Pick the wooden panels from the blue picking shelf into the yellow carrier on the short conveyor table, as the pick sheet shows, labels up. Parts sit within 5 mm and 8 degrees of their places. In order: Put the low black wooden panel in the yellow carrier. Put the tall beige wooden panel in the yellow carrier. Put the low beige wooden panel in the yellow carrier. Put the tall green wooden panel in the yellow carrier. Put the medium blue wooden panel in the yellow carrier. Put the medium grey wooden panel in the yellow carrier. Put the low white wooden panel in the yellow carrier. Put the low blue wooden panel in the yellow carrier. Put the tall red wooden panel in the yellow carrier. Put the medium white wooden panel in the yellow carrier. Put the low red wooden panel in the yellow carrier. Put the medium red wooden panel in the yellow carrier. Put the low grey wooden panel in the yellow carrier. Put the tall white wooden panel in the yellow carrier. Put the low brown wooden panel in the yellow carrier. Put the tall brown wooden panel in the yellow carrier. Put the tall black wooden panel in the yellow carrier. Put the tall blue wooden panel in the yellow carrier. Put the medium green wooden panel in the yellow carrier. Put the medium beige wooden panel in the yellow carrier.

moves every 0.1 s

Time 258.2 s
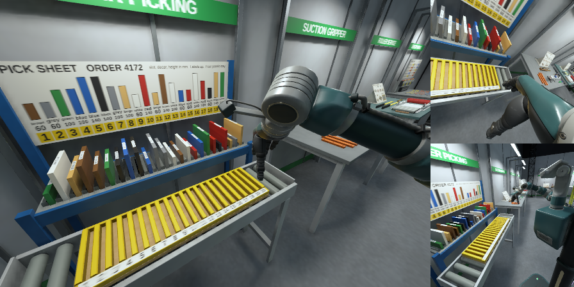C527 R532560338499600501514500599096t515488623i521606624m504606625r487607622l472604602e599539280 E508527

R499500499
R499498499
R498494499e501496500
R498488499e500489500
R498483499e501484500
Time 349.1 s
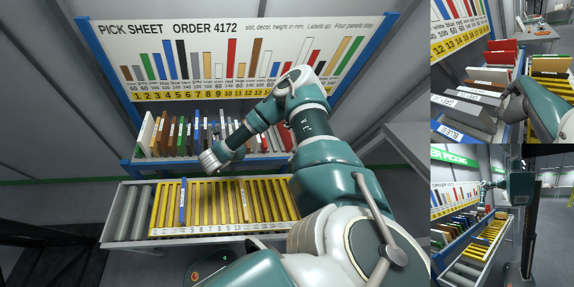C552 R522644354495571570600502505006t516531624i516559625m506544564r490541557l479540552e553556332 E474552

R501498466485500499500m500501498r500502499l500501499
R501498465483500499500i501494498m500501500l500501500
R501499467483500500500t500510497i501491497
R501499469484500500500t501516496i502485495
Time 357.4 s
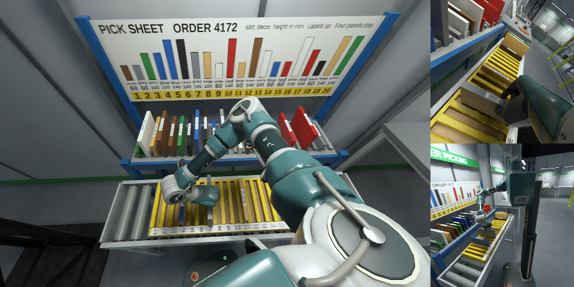C552 R495666307502599513600497504004t515533624i516559626m507545563r489543556l478541551e527576330 E474552

R499513499
R499513500
R500511504
R500508509
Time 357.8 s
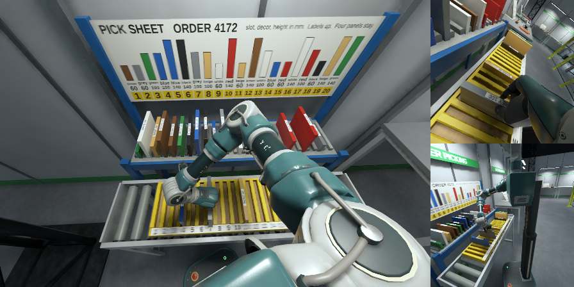C552 R495672308502599513600497504004t515533624i516559626m507545563r489543556l478541551e525579328 E474552

R499504513
R499503512
R499503506501500500500
R499505499503500500500
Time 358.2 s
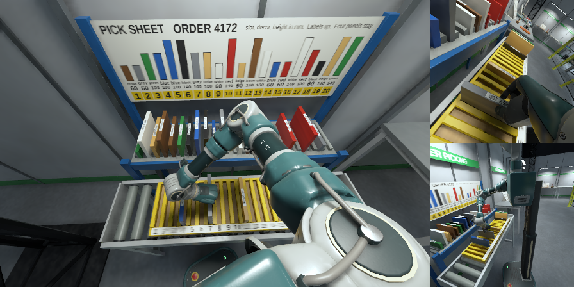C552 R495673312502599513600497503004t515533624i516559626m507545563r489543556l478541551e525579329 E474552

R499508495505500501500
R500509492505500501500
R500506494
R499502497502500500500
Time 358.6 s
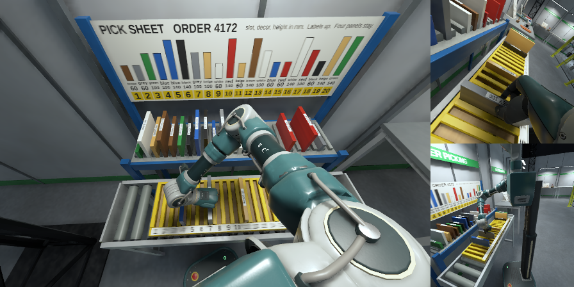C552 R495675309502598518600498503004t515533624i516559626m507545563r489543556l478541551e524582328 E474552

hold
hold
R500499499
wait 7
Rt505536483i508462478
R500501499t502518494i503480492
R499502499t500499500i500501500
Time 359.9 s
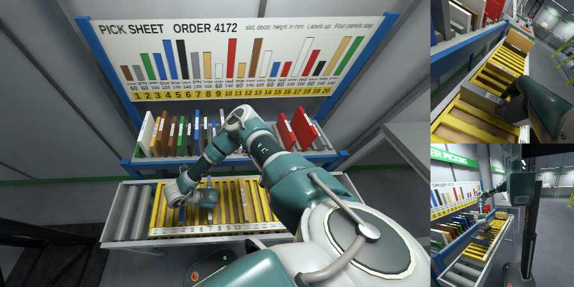C552 R495675309502598519600498503005t515532624i515559626m507545563r489543556l478541551e524582328 E474552

hold
Rt500499500i500502500
R500502498t500498500i500501500
R500501498t500497500i499502500
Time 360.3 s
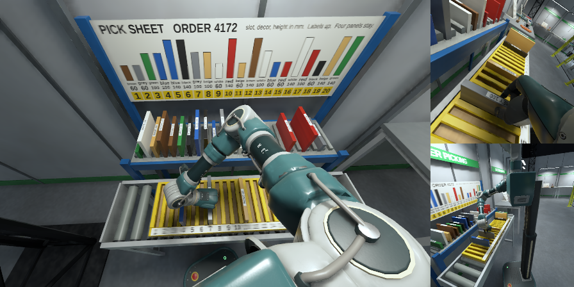C552 R495676309502598519600498503009t515530624i515562626m507545563r489543556l478541551e524582327 E474552

Rt500493500i499507499m500500503r500499504l501498502
Rt500496500i499506499m500498507l501498505
Ri500504499m500499504r501497504l500499504
Rm500499506r500499505l500499503
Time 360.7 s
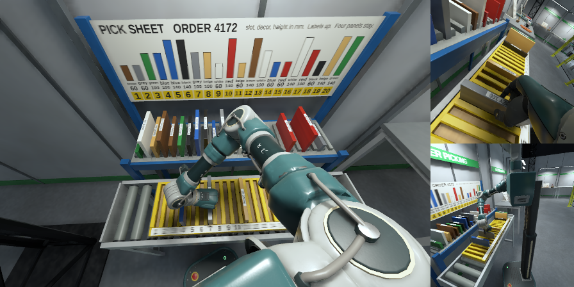C552 R495676309502598519600498503016t515526624i515568625m507544568r490541561l478540555e523582327 E474552

R500499499t500501500i500499500m500500505r500499505l500500502
Rr500500504
R500491499l501500502
R499478499m499500502r500500501
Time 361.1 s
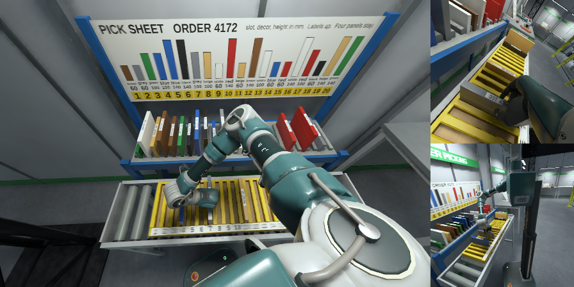C552 R495674309502598519600498503014t515526624i515568625m507544573r490540565l479539557e524581327 E474552

R506468505r500500501l500500502
R517465515l500500502
R528468525500500501500
R534473530
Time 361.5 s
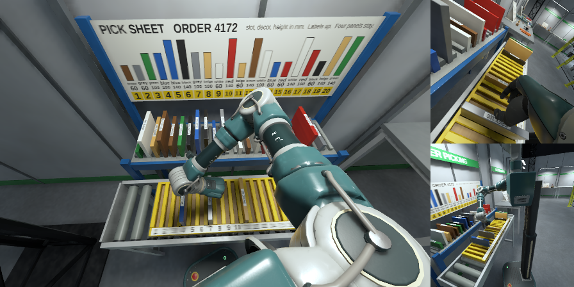C552 R503661316500598519600499503014t515526624i515568625m506543574r490540566l478539559e533571332 E474552

R537477533499500501500
R538478533
R538478533
R538478533500499500500
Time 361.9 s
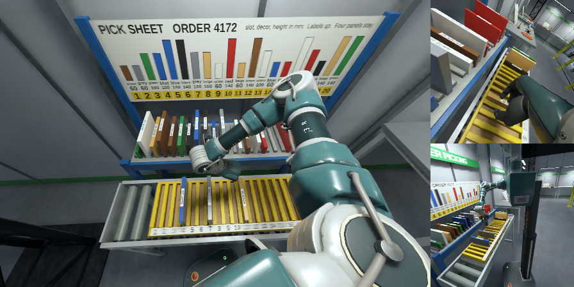C552 R518652330499598518600500504014t515526624i515568625m506543574r490540566l478539559e553560332 E474552

R536478535500499501500e550483487
R535479536e549489484
R528484541e535491487
R518490547500500500500e517492493
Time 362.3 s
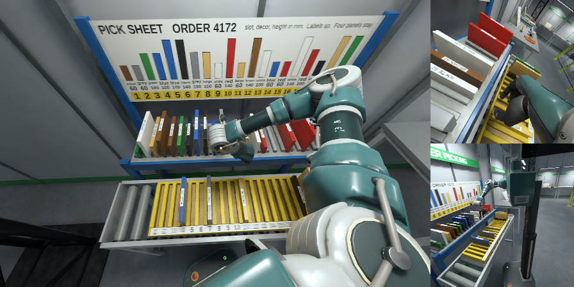C552 R530644347498598517600501505014t515526624i515568625m506543574r490540566l478539559e571554327 E474552

R507494553
R500499555
R497501553
R497502549
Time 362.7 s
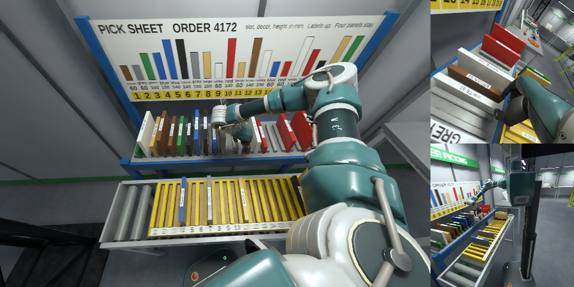C552 R532644369498599516600501505014t515526624i515568625m506543574r490540566l478539559e569552328 E474552

R497501543
R498501537
R498502528
R498504521
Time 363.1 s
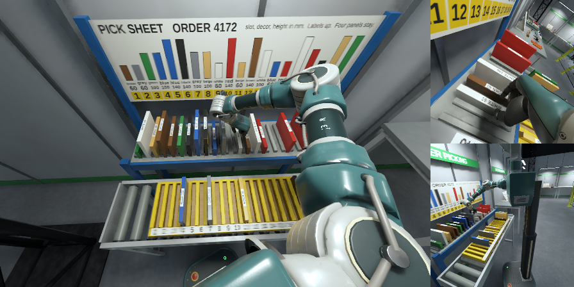C552 R531645383498599517600501505014t515526624i515568625m506543574r490540566l478539559e562554330 E474552

R498508512
R499512504
R499514499501500500500
R500514498
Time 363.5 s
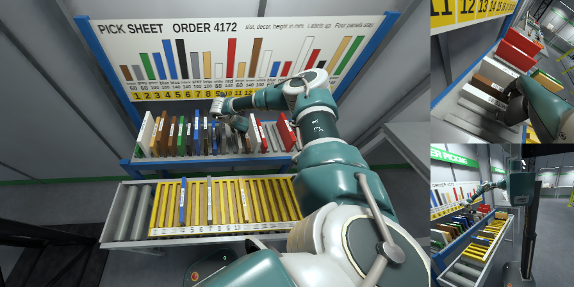C552 R531650385498599517600501505014t515526624i515568625m506543574r490540566l478539559e559558331 E474552

R500512498
R499508498
R499504498
hold
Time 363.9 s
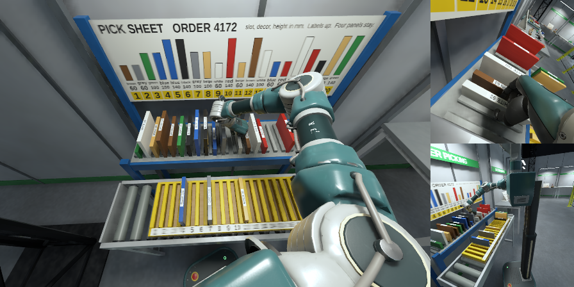C552 R531653385498598517600501505014t515526624i515567625m506543574r490540566l478539559e557560331 E474552

hold
hold
hold
R500499499
hold
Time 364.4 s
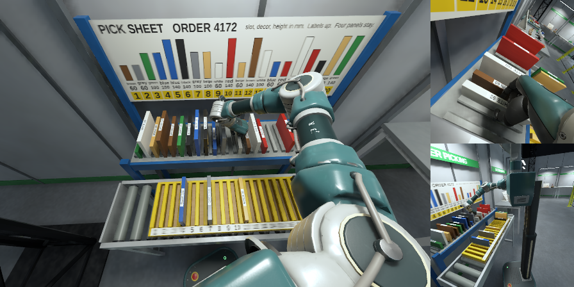C552 R531653385498598517600501505014t515526624i515567625m506543574r490540566l478539559e557560331 E474552

hold
R500499498
Rt500504500i500496500
hold
Rt500504500i500495500
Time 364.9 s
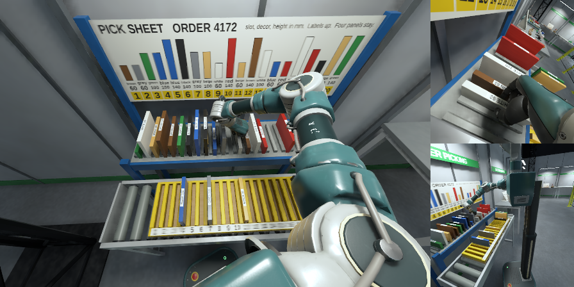C552 R531653385498598517600501504009t515530624i515564625m506543574r490540566l478539559e558560331 E474552

Rt500504500i500495500
Ri500495500
Rt500504500i500497500
Rt501507498i502491497m500500499
